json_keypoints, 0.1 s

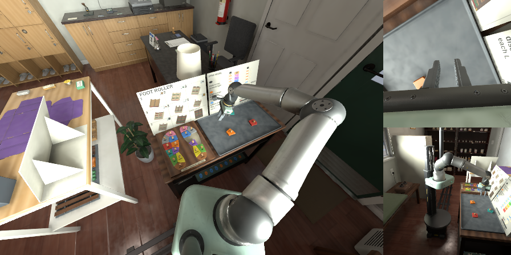R 583 73 88, -5 20 -98, 98 20 -1, 25. Base. Head 10 54. Camera 5 162 733, 58 10 -81, 17 -99 0
{"arm": {"points": [588.8, 49.4, 205.0, 561.1, 68.5, 87.6, 605.5, 77.6, 87.4]}, "base": [0.0, 0.0, 0.000], "head": [0.169, 0.943]}

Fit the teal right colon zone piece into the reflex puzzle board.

{"arm": {"points": [630.9, 22.1, 206.0, 607.3, 35.4, 86.9, 652.5, 36.6, 86.7]}, "base": [-0.1, 0.2, 0.000]}
